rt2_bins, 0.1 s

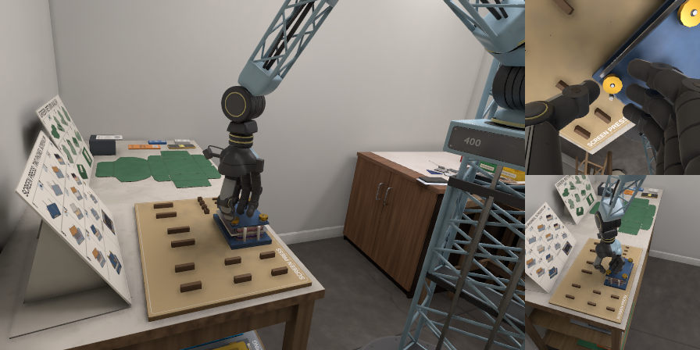R 606 -398 109, 0 -1 -100, -87 -49 0, 30, tips 0 -27 176, 30 25 178, 0 26 178, -30 25 178. Camera 1022 240 472, -58 -75 -32, -81 58 9

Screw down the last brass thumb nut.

0 128 128 128 128 128 170 205 128 128 128 128 128 128 128 128 128 128 128 128
